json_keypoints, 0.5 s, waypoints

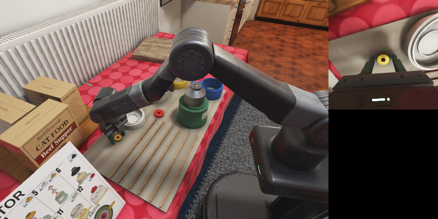R 744 -39 28, 0 0 -100, -49 -87 0, 52. Base. Camera 458 432 687, 11 -71 -69, -99 -15 0
{"arm": {"points": [743.5, -38.3, 147.8, 761.1, -7.1, 27.8, 725.9, -70.0, 27.9]}, "base": [0.0, 0.0, 0.000]}

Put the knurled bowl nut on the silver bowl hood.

{"arm": {"points": [743.6, -38.4, 147.6, 751.4, -24.6, 27.6, 735.7, -52.6, 27.7]}, "base": [-0.1, 0.2, 0.000]}
